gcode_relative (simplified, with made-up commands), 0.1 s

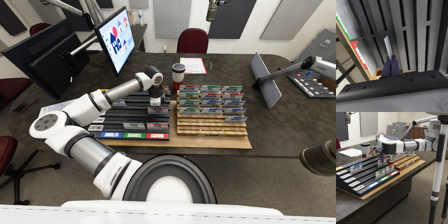R 655 74 123, -1 -1 -100, 100 0 -1, 1. Base. Head 2 52. Camera 245 2 633, 61 2 -79, 3 -100 0

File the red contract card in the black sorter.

G91 G1 X0.0 Y-0.1 Z-1.2 A0.0 B0.0 C0.0 S0.0
